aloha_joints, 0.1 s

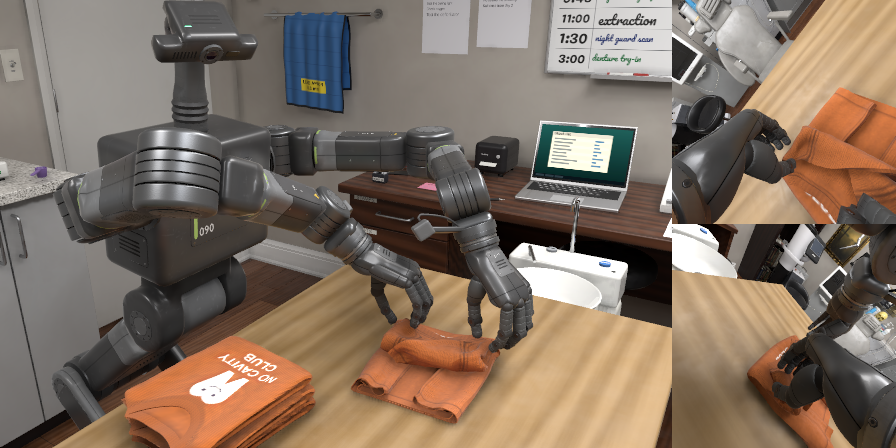R joints 118 17 -116 118 49 -57 95, 454 47 54, 13 6 -99, 89 44 14, 22, tips 15 29 124, 21 66 125, 4 65 125, -12 66 121, -28 68 109. L joints 99 24 -91 81 73 -69 44, 598 53 56, -13 4 -99, -94 30 14, 22, tips 15 -29 125, 21 -65 126, 4 -65 125, -13 -66 121, -28 -68 109. Torso joints 224. Base. Camera 882 -752 543, -54 77 -34, 82 57 -2
[1.724, 0.410, -1.588, 1.421, 1.266, -1.197, 0.764, 0.23, 0.015, -0.029, 0.125, 0.021, -0.065, 0.126, 0.004, -0.065, 0.125, -0.013, -0.066, 0.121, -0.028, -0.068, 0.109, 2.067, 0.291, -2.020, 2.062, 0.858, -0.986, 1.655, 0.22, 0.015, 0.029, 0.124, 0.021, 0.066, 0.125, 0.004, 0.065, 0.125, -0.012, 0.066, 0.121, -0.028, 0.068, 0.109, 0.224, 0.000, 0.000, 0.000]

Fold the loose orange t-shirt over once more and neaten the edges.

[1.724, 0.405, -1.609, 1.420, 1.263, -1.182, 0.784, 0.23, 0.015, -0.028, 0.124, 0.021, -0.065, 0.126, 0.004, -0.066, 0.125, -0.013, -0.066, 0.121, -0.028, -0.069, 0.109, 2.058, 0.285, -2.036, 2.062, 0.832, -0.982, 1.675, 0.23, 0.015, 0.029, 0.124, 0.021, 0.066, 0.125, 0.004, 0.066, 0.125, -0.012, 0.066, 0.121, -0.027, 0.069, 0.109, 0.223, 0.000, 0.000, 0.000]
